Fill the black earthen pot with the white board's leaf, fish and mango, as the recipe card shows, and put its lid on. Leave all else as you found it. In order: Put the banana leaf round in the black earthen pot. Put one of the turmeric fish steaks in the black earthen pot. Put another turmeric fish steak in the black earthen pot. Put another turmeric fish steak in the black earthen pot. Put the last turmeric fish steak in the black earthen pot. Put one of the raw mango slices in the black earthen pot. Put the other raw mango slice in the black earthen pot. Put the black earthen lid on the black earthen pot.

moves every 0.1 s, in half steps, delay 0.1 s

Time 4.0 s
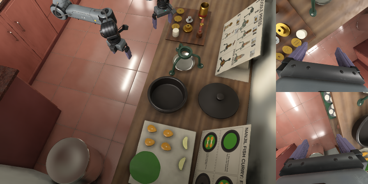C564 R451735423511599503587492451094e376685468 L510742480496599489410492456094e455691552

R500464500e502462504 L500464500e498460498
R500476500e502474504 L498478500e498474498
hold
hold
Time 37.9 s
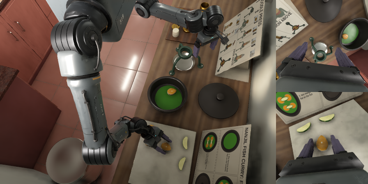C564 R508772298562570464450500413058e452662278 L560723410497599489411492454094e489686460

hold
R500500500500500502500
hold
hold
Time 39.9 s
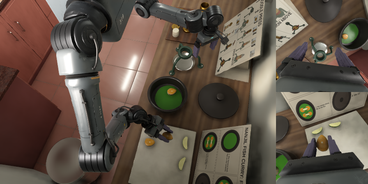C564 R511753310564571470458500409040e453656273 L560723409497599489411492454094e489685459

R526502602500470498500e535528531
R526504600500470500500
R524504602500470500500
R522504600500470500500
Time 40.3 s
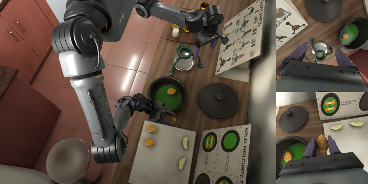C564 R517753332569570485480500402040e459662280 L560723410497599489411492454094e489685460

R522502600502470500500
R522502596502472500500e537516531
R520502588500474500500
R515502568500480500500
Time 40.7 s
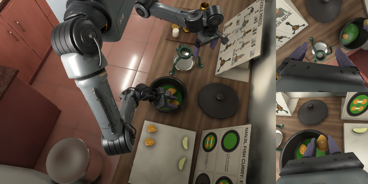C564 R522754354571570501502500400040e466667287 L560723409497599489411492454094e489686460

R507500544500486502500
R504500520
hold
hold
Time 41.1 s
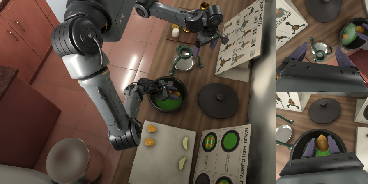C564 R524754365570571509513500401039e470669291 L560723409497599489411492454094e489686460

hold
hold
R500518500
R500538500
R498554500
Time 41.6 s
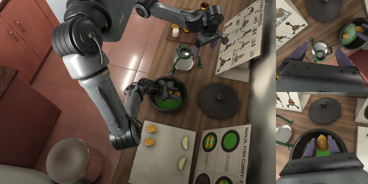C564 R524755365570571509513500401039e470669292 L560723409497599489411492454094e489686460

R500564500502500500500
R500562500
R498550500
R498536500
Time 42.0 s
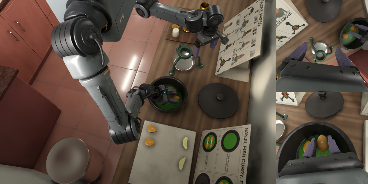C564 R524769365570570509513500401039e469673298 L560723410497599489411492454094e489686460

R500526500
hold
R500502500
hold
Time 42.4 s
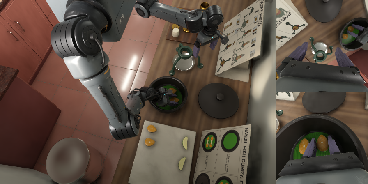C564 R524774365570571509513500401039e468675301 L560723410497599489411492454094e489686460

hold
R500500500500500500513
hold
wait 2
R500496500
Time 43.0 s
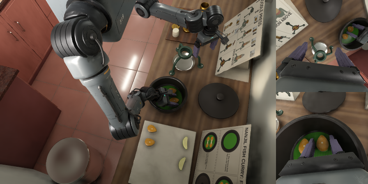C564 R524774365570571509513500401053e468675301 L560723410497599489411492454094e489686460

R500482500
R500462500
R500434500e511476464
R496416496e511470454
